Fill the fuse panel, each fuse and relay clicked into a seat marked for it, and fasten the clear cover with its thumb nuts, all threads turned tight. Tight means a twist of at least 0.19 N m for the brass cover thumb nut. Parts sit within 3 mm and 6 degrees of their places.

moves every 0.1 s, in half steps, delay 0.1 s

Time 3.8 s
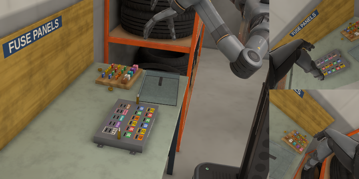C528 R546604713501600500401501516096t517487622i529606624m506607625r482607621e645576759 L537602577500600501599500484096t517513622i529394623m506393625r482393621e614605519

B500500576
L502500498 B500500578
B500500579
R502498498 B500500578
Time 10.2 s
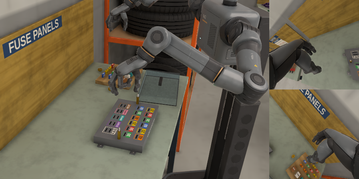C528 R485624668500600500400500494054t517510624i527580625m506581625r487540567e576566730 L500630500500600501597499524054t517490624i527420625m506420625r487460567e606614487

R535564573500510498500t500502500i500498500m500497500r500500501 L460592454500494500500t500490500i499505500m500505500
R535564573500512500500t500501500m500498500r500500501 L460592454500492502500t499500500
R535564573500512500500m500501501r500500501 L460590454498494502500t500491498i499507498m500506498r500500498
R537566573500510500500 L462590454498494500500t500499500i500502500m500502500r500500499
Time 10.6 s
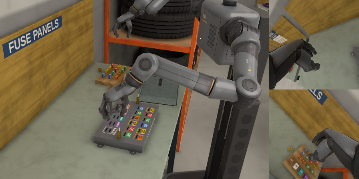C528 R493638684500600500400500502045t517517624i526578625m506578624r487540567e589556728 L491650489501600501596499529038t517481624i526427625m506427625r487460567e603620490

R535566575500510500500 L460588454498494500500t500494499i500503499m500503499
R533564576500512500500 L463578460498494502500t501485497i500506499m500506498r500500498
R533564576500512500500 L470566469498494502500t500498500i500501500m500501500r500500501
R535564573500510500500 L480548477t500503501i500497501m500498501
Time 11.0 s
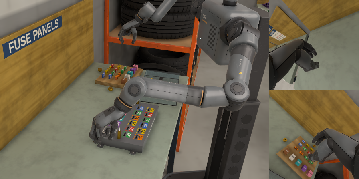C528 R500652701500600500401500511046t517516624i526578625m506579625r487540567e594553727 L483668480501600500594499533020t517470622i525434623m506433623r487460565e596626495

R537564575500510500500 L487530484
R537566575500510500500 L492514491
R534566571500510500500
R531572564500512500500 L500500500500498500500
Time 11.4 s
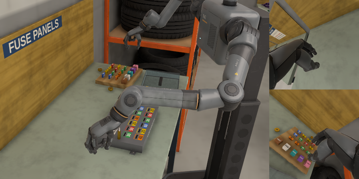C528 R508667717500600500402500518046t517516624i526578625m506579625r487540567e595556729 L480674477500600500594500534030t517476624i526430625m506430624r487460567e593627497

R528580556500512500500
R521576541500510500500
R514568524500508498500
R506552511500506500500
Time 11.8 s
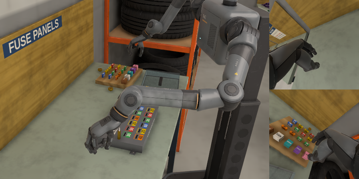C528 R513683728500600500404500526046t517516624i526578625m506579625r487540567e592565732 L480674477500600500594500535030t517476624i526430625m506430624r487460567e593628497

R503534504502504500500
R502516502 L500500500
hold
R502500500
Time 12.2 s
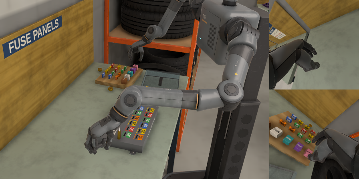C528 R513690729500600500404500529046t517516624i526578625m506579625r487540567e586569733 L480674477500600500594500535030t517476624i526430625m506430624r487460567e593628497

hold
hold
R498502500
R501512504500502500500
R503524506
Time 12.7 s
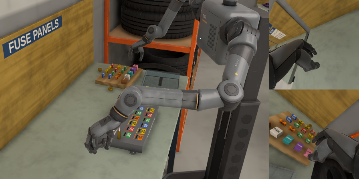C528 R513690729500600500404500529046t517516624i526578625m506579625r487540567e586569733 L480674477500600500594500535030t517476624i526430625m506430624r487460567e593628497

R502538510500502500500
R502546510502504500500
R501544506
R501536504t500503500i500497500m500497500
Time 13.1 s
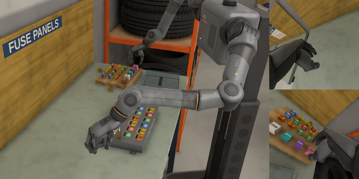C528 R514697731500600501405500531046t517516624i526578625m506579625r487540567e580573733 L480674477500600500594500535030t517476624i526430625m506430624r487460567e593628497

R500524502t500506500i500495500m500495500
R500516500i500495500m500495500e496514503
Rt500505500i499494500m500495500
Rt500504500i499494500m500495500
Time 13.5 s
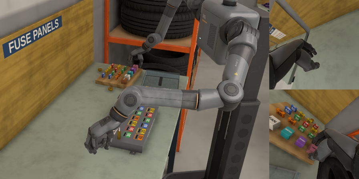C528 R514703731500600501405500531037t517520624i526574625m506574625r487540567e576577733 L480674477500600500594500535030t517476624i526430625m506430624r487460567e593628497

Rt500504500i499494500m500495500
R500500500t500504500i499494500m500495500
Rt500504500i500499500m500495500
Rt500507499i500495499m500497499
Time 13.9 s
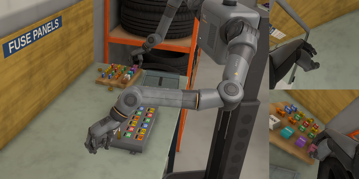C528 R514704732500600501405500531028t517524624i525568625m506569625r487540567e576577733 L480674477500600500594500535030t517476624i526430625m506430624r487460567e593627497

Rt502523493i499487496m500490496r500500497
Rt504537485i498479493m500483492
Rt505541481i498477492m500480491r500500497
Rt505541481i498476491m500479491r500500497
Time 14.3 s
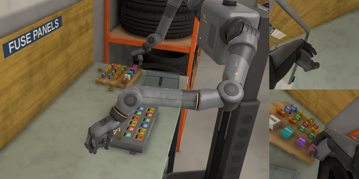C528 R514704732500600501405500531024t517527623i525567625m506567624r487540565e576577733 L480674477500600500594500535030t517476624i526430625m506430624r487460567e593627497

R502498500r500500497
R502484500i498475491r500500497
R500466500r500500497
R499438496
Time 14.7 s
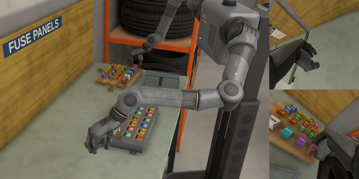C528 R514703732500600501405500531023t516527623i525567625m506568624r487540562e577576733 L480674477500600500594500535030t517476624i526430625m506430624r487460567e593627497

R498418488r500501497
R491416461
R484430432498498500500
R479460410t507540481r500501499
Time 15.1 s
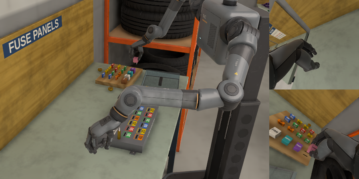C528 R513687728500600501405500531023t516527623i525567625m506567624r487541558e587567733 L480674477500600500594500535030t517476624i526430625m506430624r487460567e592627497

R477486400
R476496397
R474494397
R476494395500498500500
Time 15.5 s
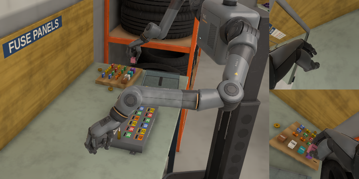C528 R509681707500600500405500531023t517527623i525567625m506567624r487542557e584568733 L480674477500600500594500535030t517476624i526430625m506430624r487460567e593627497

R478494392
R480494392
R480494392e431542485
R480494394500498498500e423538475
